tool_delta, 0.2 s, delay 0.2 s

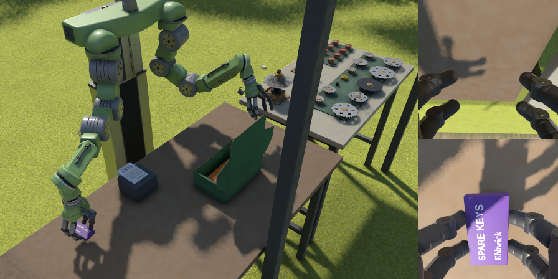R -445 1161 914, 0 100 0, -51 0 -86, 39, tips 18 -28 146, 18 27 146, -18 27 146, -18 -28 146. L 264 1077 1534, 44 83 -35, 63 0 78, 65, tips 18 40 146, 18 -40 147, -18 -40 146, -18 41 147. Base. Camera 2002, 1 63 78, 100 -1 0

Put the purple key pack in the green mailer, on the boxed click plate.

R542446460500500480485t500511497i500484496m500485496r500517495 L500500500500500500501t500500500i500500500m500500500r500500500 B500500500
